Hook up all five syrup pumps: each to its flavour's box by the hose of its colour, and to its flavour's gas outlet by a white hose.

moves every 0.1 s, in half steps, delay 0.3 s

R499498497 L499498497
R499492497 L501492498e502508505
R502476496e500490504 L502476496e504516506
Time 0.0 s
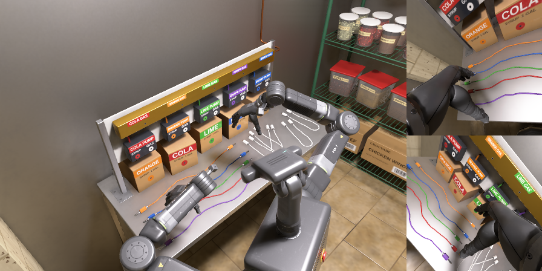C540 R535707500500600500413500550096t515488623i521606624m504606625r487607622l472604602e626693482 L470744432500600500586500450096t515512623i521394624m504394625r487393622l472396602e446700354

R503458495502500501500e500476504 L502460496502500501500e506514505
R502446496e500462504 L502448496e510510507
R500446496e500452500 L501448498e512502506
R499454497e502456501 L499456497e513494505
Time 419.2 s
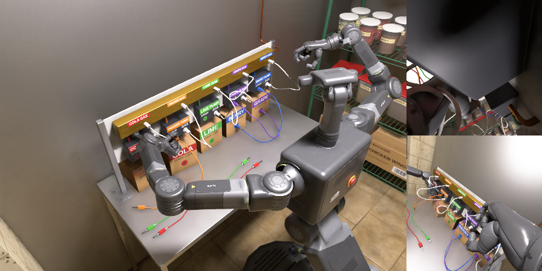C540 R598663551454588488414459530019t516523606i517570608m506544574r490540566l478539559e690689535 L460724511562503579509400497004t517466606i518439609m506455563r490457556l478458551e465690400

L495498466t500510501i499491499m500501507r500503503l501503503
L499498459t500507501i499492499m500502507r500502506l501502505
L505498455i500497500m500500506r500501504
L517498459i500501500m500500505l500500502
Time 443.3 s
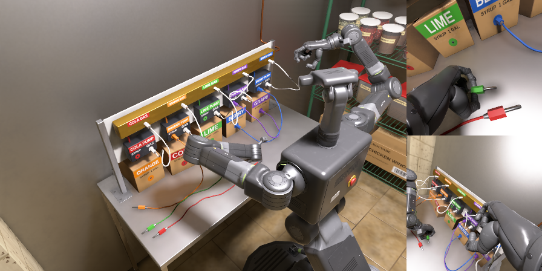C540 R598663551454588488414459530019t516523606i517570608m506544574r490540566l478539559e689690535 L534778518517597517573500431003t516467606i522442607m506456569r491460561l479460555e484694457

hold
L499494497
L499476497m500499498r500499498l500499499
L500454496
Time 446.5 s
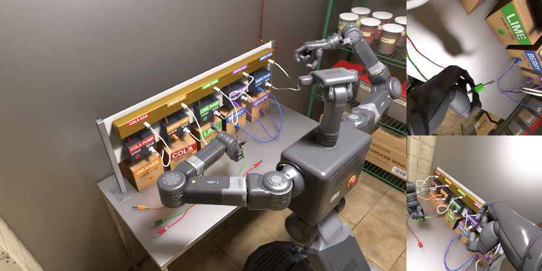C540 R598663551454588488414459530019t516523606i517570608m506544574r490540566l478539559e689690535 L533735506571529564542409494003t519467607i519442607m506455563r490457556l478458551e465695410

L491488500499486479500e504554479
L489488503499486479500e512602481
L487488504499486479500e525632486
L480486508501486480500e539636495
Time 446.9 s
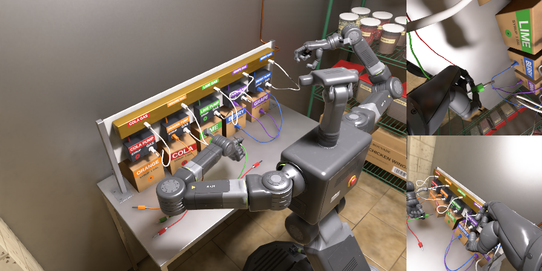C540 R598663551454588488414459530019t516523606i517570608m506544574r490540566l478539559e690689535 L531732506567516572525403499003t519467607i519442607m506455563r490457556l478458551e465696404

L463480524502488483500e533596510
L441476544501492489500e514538525
L433474560
L435482561
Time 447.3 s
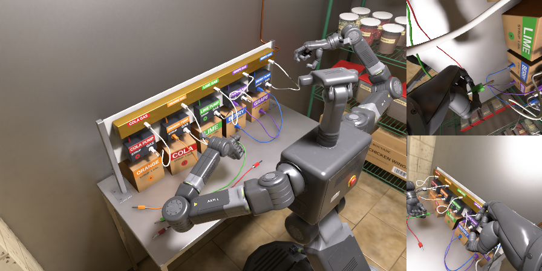C540 R598663551454588488414459530019t516523606i517570608m506544574r490540566l478539559e690689535 L529729507561506579509400501003t519467607i518442607m506455563r490457556l478458551e470720402

L442490560
L447492556
L456496547
L466496536
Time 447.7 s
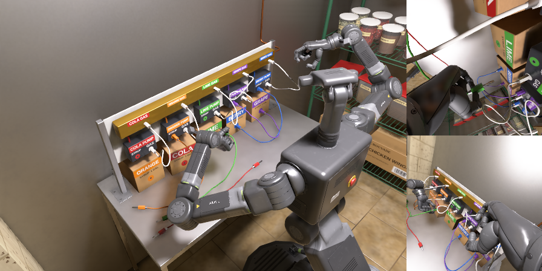C540 R598663551454588488414459530019t516523606i517570608m506544574r490540566l478539559e689689535 L516725518558504581504400501003t519467607i518442607m506455563r490457556l478458551e472724409

L478498520
hold
L496498498
Lt500486491i502513494
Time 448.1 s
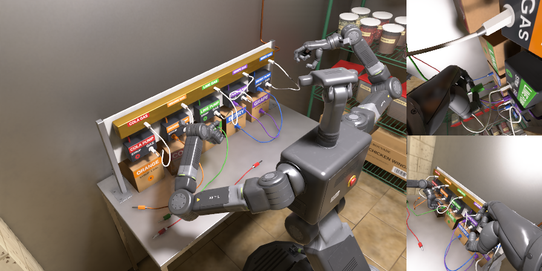C540 R598663551454588488414459530019t516523606i517570608m506544574r490540566l478539559e689689535 L507724528558503581504400501003t519467607i518442607m506455563r490457556l478458551e472724417

hold
L496500503
L490500511500498500500
L486500518
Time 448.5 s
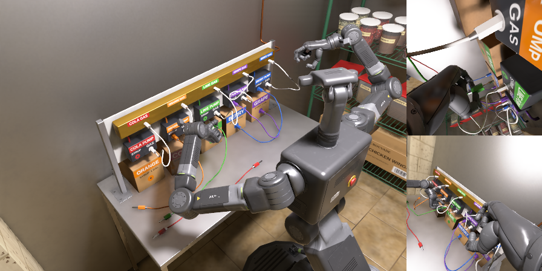C540 R598663551454588488414459530019t516523606i517570608m506544574r490540566l478539559e689689535 L506724529558503581504400501003t519467607i518442607m506455563r490457556l478458551e473724418

L485500520
L487500516498500499500
L488498510
L492498507
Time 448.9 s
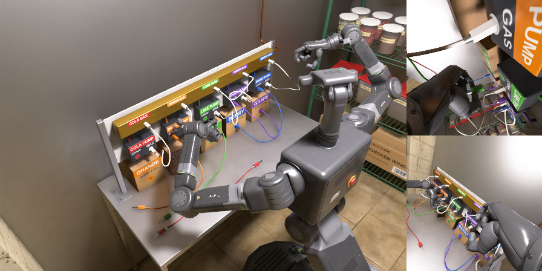C540 R598663551454588488414459530019t516523606i517570608m506544574r490540566l478539559e689689535 L504724532557503582504400501003t517467607i518442608m506455563r490457556l478458551e473723419

L493498505
L494498504
L493498505
L493498505500498500500
